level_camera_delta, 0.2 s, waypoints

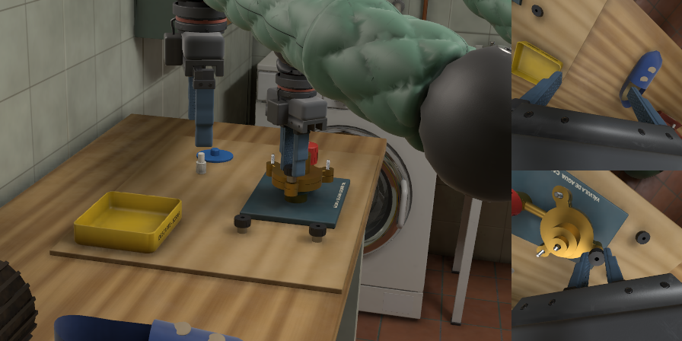R 77 452 1319, 0 100 0, 51 0 -86, 24. L -60 306 1047, 0 100 0, 14 0 -99, 110. Camera 553, 1 33 94, 100 -4 0

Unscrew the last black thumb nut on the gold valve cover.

R500501499500439500490 L500500500
